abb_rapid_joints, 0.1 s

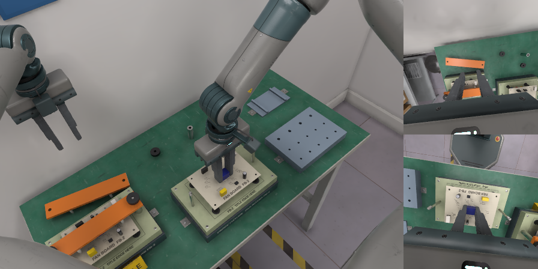R joints 123 1 -128 112 -65 47 87, 476 41 110, 0 0 -100, -6 100 0, 24. L joints 111 41 -103 76 105 -94 38, 697 335 260, 0 0 -100, 6 -100 0, 35. Torso joints 659. Base. Camera 106 295 819, 56 -31 -77, -56 -83 -7
T_ROB_R: MoveAbsJ [122.8,0.5,-128.0,112.0,-65.3,47.1,86.5], vmax, fine, tool0;
T_ROB_R: g_MoveTo 24.3;
T_ROB_L: MoveAbsJ [110.7,40.9,-103.1,76.3,104.5,-94.0,37.8], vmax, fine, tool0;
T_ROB_L: g_MoveTo 35.5;
Set_torso [658.6];
Set_base [0.0,0.0,0.0];

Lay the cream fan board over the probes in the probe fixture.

T_ROB_R: MoveAbsJ [122.8,0.7,-128.1,112.0,-65.3,47.1,86.3], vmax, fine, tool0;
T_ROB_R: g_MoveTo 16.4;
Set_base [0.0,-0.1,0.0];
